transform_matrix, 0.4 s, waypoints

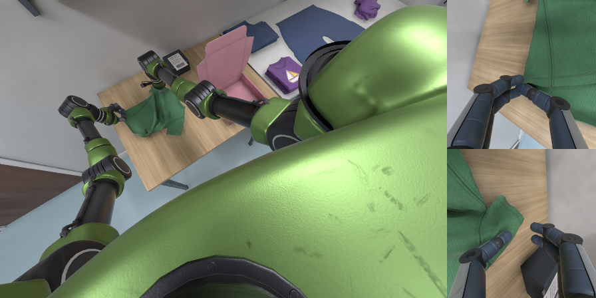R 829 -65 851, 71 4 -71, 71 -6 70, 30, tips 0 -24 145, 12 23 146, -12 23 146. L 769 183 837, 58 -34 -74, -81 -20 -55, 0, tips 0 1 140, 12 -5 144, -12 -6 144. Base. Camera 79 -28 1560, 26 -18 -95, -56 -83 0
right matrix: 0.015 0.708 0.706 0.829 0.997 -0.064 0.044 -0.065 0.076 0.703 -0.707 0.851; gripper: 0.030; thumb: 0.000 -0.024 0.145; index: 0.012 0.023 0.146; middle: -0.012 0.023 0.146
left matrix: -0.040 -0.813 0.581 0.769 -0.920 -0.197 -0.338 0.183 0.389 -0.548 -0.740 0.837; gripper: 0.000; thumb: 0.000 0.001 0.140; index: 0.012 -0.005 0.144; middle: -0.012 -0.006 0.144
base: 0.000 0.000 0.000

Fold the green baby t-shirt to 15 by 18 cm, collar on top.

right matrix: 0.061 0.721 0.691 0.813 0.994 -0.105 0.021 -0.065 0.088 0.685 -0.723 0.876
left matrix: -0.040 -0.813 0.581 0.769 -0.920 -0.196 -0.338 0.183 0.389 -0.548 -0.741 0.836; thumb: 0.000 -0.010 0.133; index: 0.012 0.006 0.138; middle: -0.012 0.007 0.138
